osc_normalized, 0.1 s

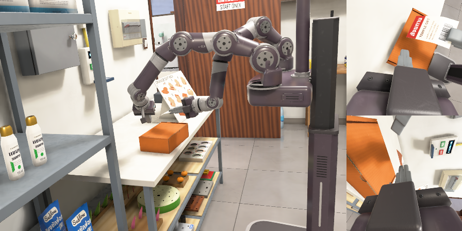R 520 99 953, 98 3 -21, 21 1 98, 0. L 600 192 934, 21 -63 -75, -95 -30 -1, 0. Base. Camera -172 1415 1339, 45 -85 -27, -89 -44 -9

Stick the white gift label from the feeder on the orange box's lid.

[-0.002, 0.001, -0.032, 0.000, 0.000, 0.000, 1.00, 0.000, 0.000, 0.000, 0.000, 0.000, 0.000, 1.00, 0.000, 0.000, 0.000]
